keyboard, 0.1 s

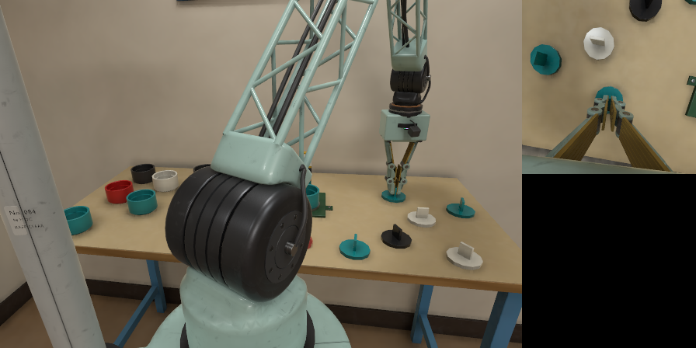R 413 465 950, 0 100 0, -99 0 12, 5. Base. Camera 1289, -1 39 92, 100 3 0

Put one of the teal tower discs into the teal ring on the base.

> a8 r10 s1 x4
